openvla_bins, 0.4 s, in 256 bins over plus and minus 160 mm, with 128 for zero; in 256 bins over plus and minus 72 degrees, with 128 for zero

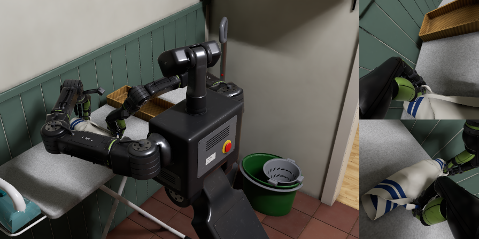R -254 66 1763, 0 84 54, -96 -16 25, 0, tips 15 35 124, 21 47 124, 4 51 124, -13 47 122, -28 49 109. L -389 -14 1833, 0 83 55, 3 55 -83, 0, tips 14 -38 125, 21 -52 126, 4 -50 126, -13 -47 122, -27 -49 109. Base. Camera 1947, 0 -83 -55

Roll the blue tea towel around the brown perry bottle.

127 128 128 128 128 128 0 128 128 128 128 128 128 128 128 128 128 128 128 128 128 128 128 128 128 128 128 128 1 128 128 128 128 128 128 128 128 128 128 128 128 128 128 128 128 128 128
